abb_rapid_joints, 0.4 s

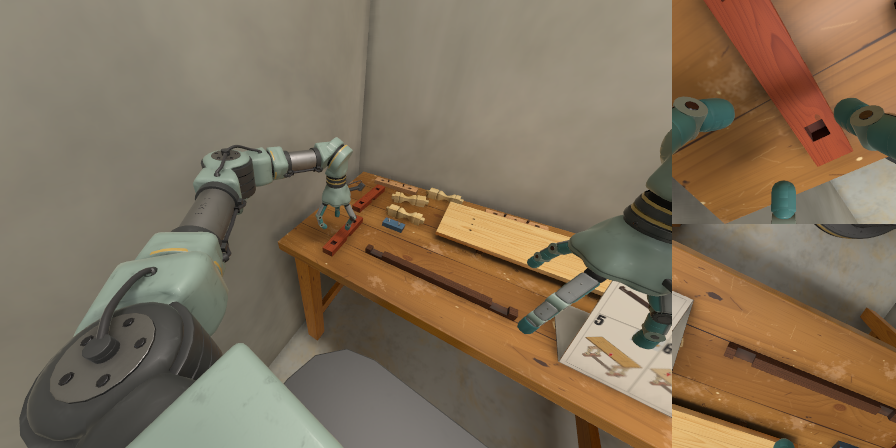R joints 104 30 -80 107 -119 128 125, 439 -109 273, 0 0 -100, 0 100 0, 142, tips 0 -82 147, 71 41 147, -71 41 147. L joints 90 52 -96 73 -120 101 -97, 565 413 86, 0 0 -100, 5 -100 0, 70, tips 0 43 146, 37 -22 146, -37 -22 146. Torso joints 333. Base. Head 37 40. Camera 94 53 577, 61 46 -65, 61 -79 0
T_ROB_R: MoveAbsJ [104.2,29.6,-79.9,107.0,-118.7,128.1,124.8], vmax, fine, tool0;
T_ROB_R: g_MoveTo 142.1;
T_ROB_R: Set_thumb [0.0,-81.8,146.7];
T_ROB_R: Set_index [70.7,40.8,146.7];
T_ROB_R: Set_middle [-70.7,40.8,146.7];
T_ROB_L: MoveAbsJ [89.9,51.7,-96.1,73.3,-119.7,100.7,-96.6], vmax, fine, tool0;
T_ROB_L: g_MoveTo 70.0;
T_ROB_L: Set_thumb [0.0,43.3,146.2];
T_ROB_L: Set_index [37.1,-21.7,146.4];
T_ROB_L: Set_middle [-36.9,-21.6,146.5];
Set_torso [332.5];
Set_base [0.0,0.0,0.0];
Set_head [37.4,40.0];

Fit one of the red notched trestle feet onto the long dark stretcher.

T_ROB_L: MoveAbsJ [87.3,51.3,-95.7,72.9,-119.6,98.5,-94.9], vmax, fine, tool0;
T_ROB_L: g_MoveTo 70.6;
T_ROB_L: Set_thumb [0.0,43.0,146.2];
T_ROB_L: Set_index [37.5,-21.9,146.3];
T_ROB_L: Set_middle [-37.3,-21.8,146.4];
Set_head [37.3,40.0];
